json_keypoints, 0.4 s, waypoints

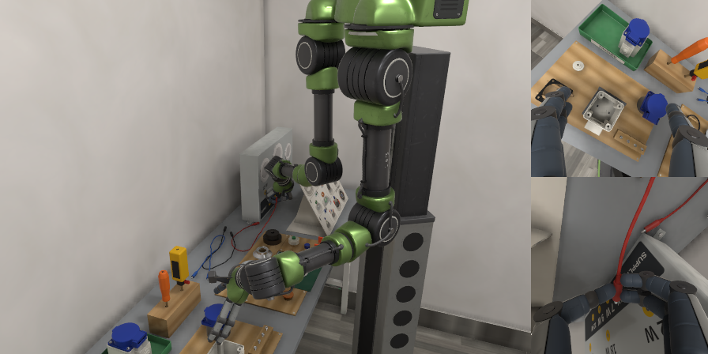R 165 -598 99, 24 -45 -86, 97 6 24, 4, tips 0 -13 128, 12 9 130, -12 7 131. L 454 242 211, 51 -20 -84, -8 -98 19, 126, tips 0 75 145, 12 -74 147, -12 -74 147. Base. Camera 444 1090 921, -13 -92 -38, -99 14 -2
{"right": {"points": [136.1, -543.1, 202.2, 153.0, -598.4, 96.4, 176.4, -596.9, 102.1], "thumb": [0.0, -13.0, 127.6], "index": [11.5, 9.4, 129.8], "middle": [-11.5, 7.1, 130.8]}, "left": {"points": [393.4, 267.0, 311.7, 448.7, 171.0, 225.3, 459.7, 313.9, 197.0], "thumb": [0.0, 75.2, 145.4], "index": [11.5, -74.1, 146.5], "middle": [-11.5, -74.1, 146.5]}, "base": [0.0, 0.0, 0.000]}

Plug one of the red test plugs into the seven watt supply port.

{"right": {"points": [117.5, -613.8, 213.1, 132.9, -648.8, 99.0, 149.6, -637.9, 99.6], "thumb": [0.0, -5.5, 123.8], "index": [11.5, 2.6, 125.9], "middle": [-11.5, -0.3, 126.3]}, "left": {"points": [393.7, 266.4, 311.7, 448.9, 170.5, 225.2, 459.9, 313.5, 197.1]}, "base": [-0.1, -0.1, 0.000]}
